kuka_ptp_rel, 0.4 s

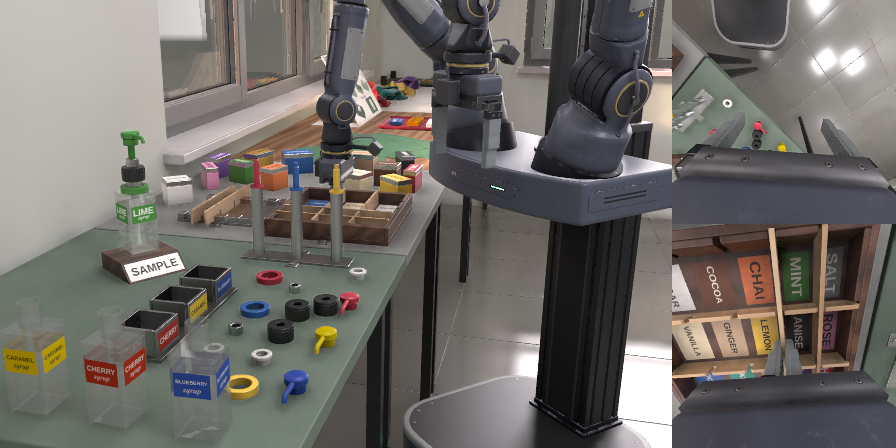R joints -9 47 -25 122 -8 10 43, 362 -245 38, 0 0 -100, 70 71 0, 4. L joints -4 16 -2 109 -23 58 15, 409 238 259, 0 0 -100, 0 100 0, 110. Torso joints 530. Base. Camera 1134 1141 495, -46 -84 -29, -87 49 0

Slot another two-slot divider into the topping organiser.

R: PTP_REL {A1 0.26, A2 0.39, A3 0.17, A4 -0.35, A5 0.12, A6 0.12, A7 -0.04}
R: GRIP(19.0)
L: PTP_REL {A1 -0.01, A2 0.06, A3 0.01, A4 -0.11, A5 0.02, A6 0.08, A7 -0.02}
